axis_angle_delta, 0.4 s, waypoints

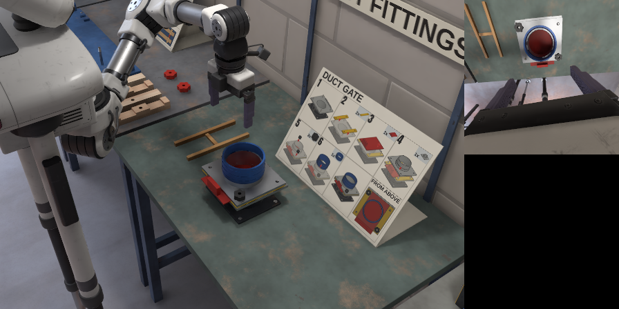R 538 -164 305, 0 -1 -100, 14 -99 1, 110. Base. Camera -21 -1007 1030, 42 63 -65, 83 -55 1

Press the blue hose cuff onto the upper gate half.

position: -0.9 0.0 1.1; rotation: 0.38 0.93 -0.01 0.3
base: 0.0 0.0 0.0
